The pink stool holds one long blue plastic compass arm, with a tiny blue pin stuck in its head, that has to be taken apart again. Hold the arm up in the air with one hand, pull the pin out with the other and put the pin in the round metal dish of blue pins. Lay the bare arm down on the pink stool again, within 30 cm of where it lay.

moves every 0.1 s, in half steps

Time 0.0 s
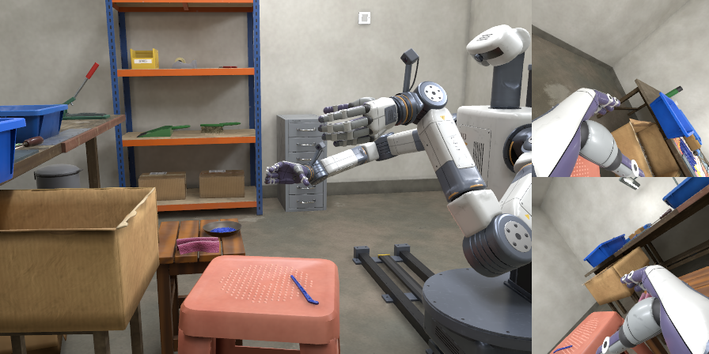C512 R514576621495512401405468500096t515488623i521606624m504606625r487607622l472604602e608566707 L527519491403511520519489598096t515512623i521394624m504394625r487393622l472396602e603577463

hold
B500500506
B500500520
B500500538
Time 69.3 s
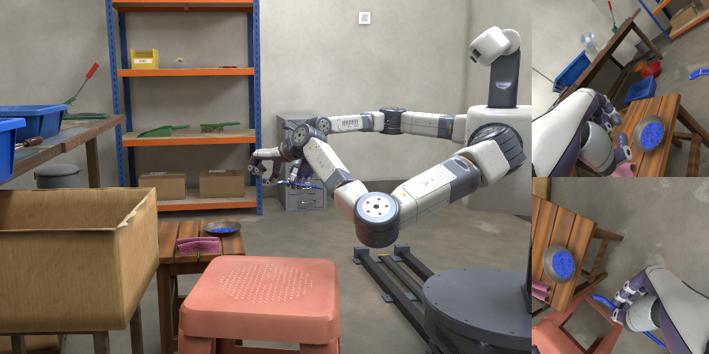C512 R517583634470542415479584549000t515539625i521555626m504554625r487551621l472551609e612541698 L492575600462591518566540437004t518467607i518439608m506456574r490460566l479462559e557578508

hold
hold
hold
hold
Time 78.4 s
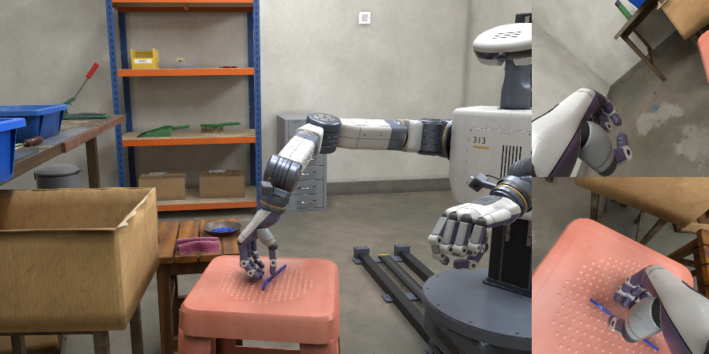C512 R495605504529592473409535521022t515528624i521565625m504565625r488565621l473565609e535538588 L569575431467591474586540530004t518467607i518439608m506456574r490460566l479462559e681577448

R507438520
R518418524
R524414524e500452537
R527414524t500501500e503448534
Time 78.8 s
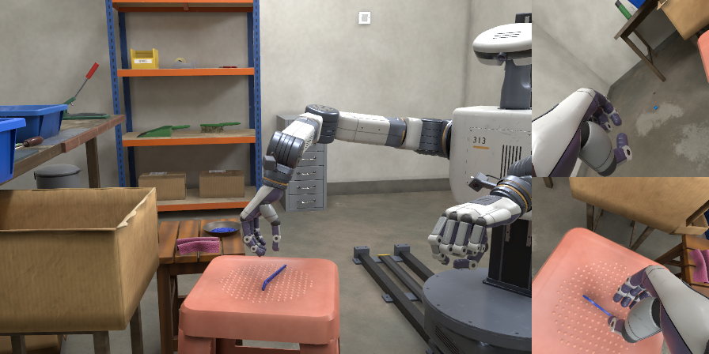C512 R497591508529592473409535521021t515528624i521565625m504565625r488565621l472567609e535531595 L569575432466591474586540530004t518467607i518439608m506456574r490460566l479462559e681578448

R528414523
R524426521
R519442515
R509468508
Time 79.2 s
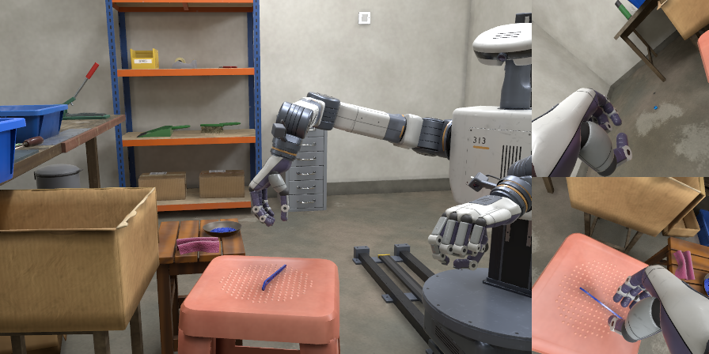C512 R502577512529592473409535521021t515529624i521565625m504565625r488565621l472567609e536524600 L569575431466591474586540530004t518467607i518439608m506456574r490460566l479462559e681578448

R503488503
R500498500
hold
hold
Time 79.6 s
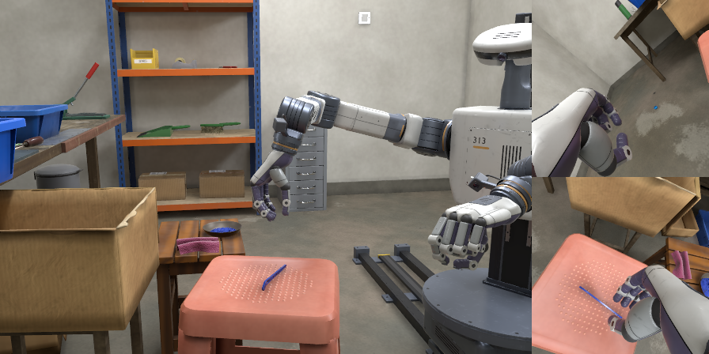C512 R503574513529592473409535521021t515529624i521565625m504565625r488565621l472567609e536523601 L569575431467591474586540530004t518467607i518439608m506456574r490460566l479462559e681578448

R493520483507498508500
R485544465513494515500
R478570445520492523500
R473582436524492524500
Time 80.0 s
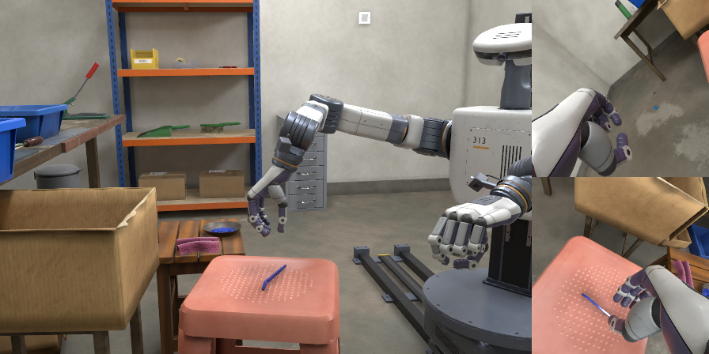C512 R499584505520597483405523520021t515529624i521565625m504565625r488565621l472567609e537525592 L569575431467591474586540530004t518467607i518439608m506456574r490460566l479462559e681578448

R472588432527490527500e529534384
R474586437522490526500
R484574461513494518500
R492560485505498509500
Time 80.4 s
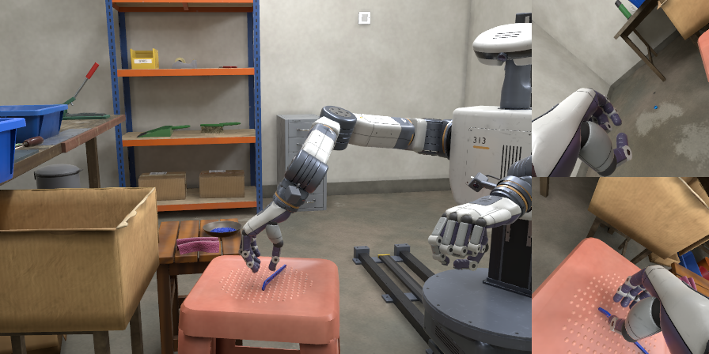C512 R495598496508600497402508517021t515529624i521565625m504565625r488565621l472567609e542533572 L569575431467591474586540530004t518467607i518439608m506456574r490460566l479462559e681577448

R491544502
R486532505
R478518508
R472502511
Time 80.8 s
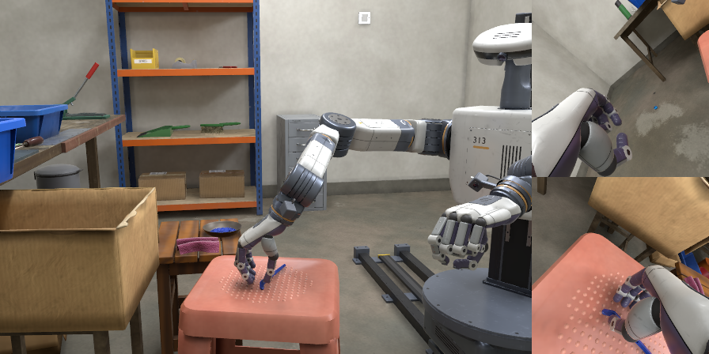C512 R491605497506600497402506517021t515529624i521565625m504565625r488565621l472567609e542538571 L569575431467591474586540530004t518467607i518439608m506456574r490460566l479462559e681577448

R475476511
R488454511499502498500
R514434519493504492500e489456539
R539424530487506485500e483444568
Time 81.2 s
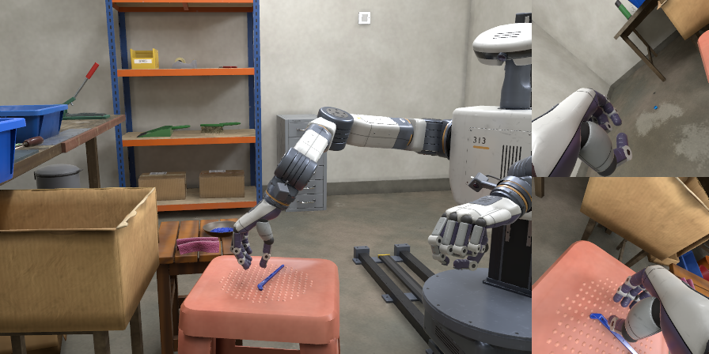C512 R491596500509599494402510518020t515529624i521565625m504565625r488565621l472567609e541534574 L569575431467591474586540530004t518467607i518439608m506456574r490460566l479462559e681577448

R557420538481506482500e479444585
R563420538480506480500
R564420540482506479500
R561422539482506479500
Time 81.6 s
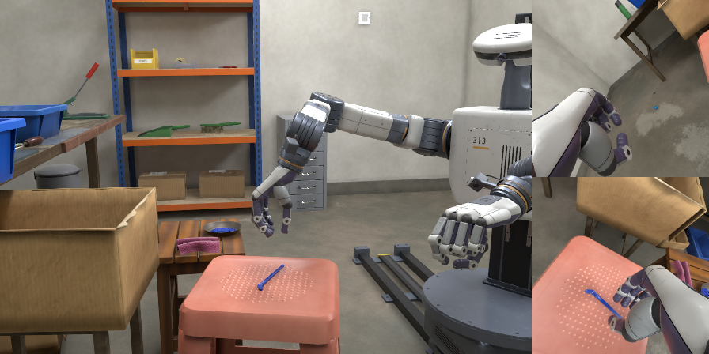C512 R503579507521596480405525520020t515529624i521565625m504565625r488565621l472567609e537524591 L569575431466591474586540530004t518467607i518439608m506456574r490460566l479462559e681578448

R553434533484506482500
R541448525487504485500
R526470514
hold
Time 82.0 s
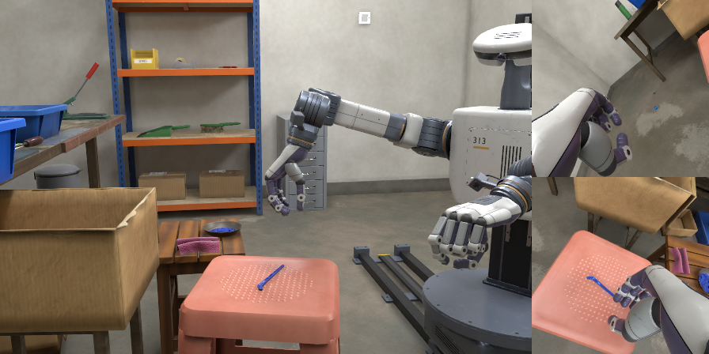C512 R511571511528592473408534520020t515529624i521565625m504565625r488565621l472567609e536521602 L569575432466591474586540530004t518467607i518439608m506456574r490460566l479462559e681578448

hold
hold
hold
hold
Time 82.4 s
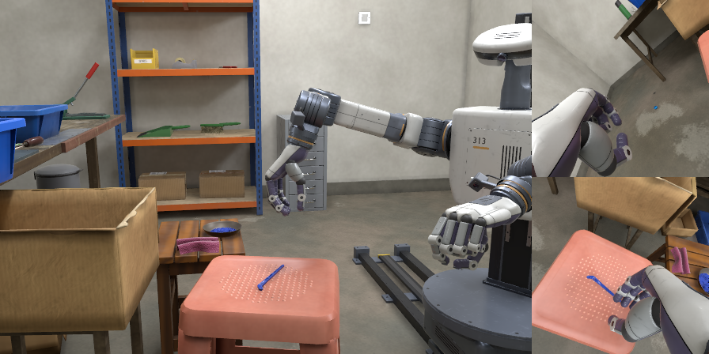C512 R511571511528592473408534520020t515529624i521565625m504565625r488565621l472567609e536521602 L569575431467591474586540530004t518467607i518439608m506456574r490460566l479462559e681578448

R500500500
hold
hold
hold
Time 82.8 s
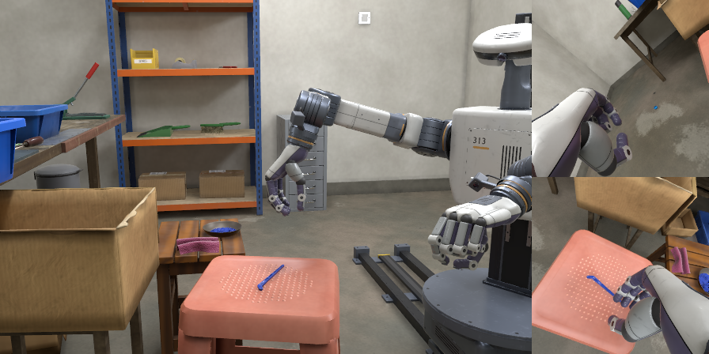C512 R511571511528592473408534520020t515529624i521565625m504565625r488565621l472567609e536521601 L569575431467591474586540530004t518467607i518439608m506456574r490460566l479462559e681578448

done
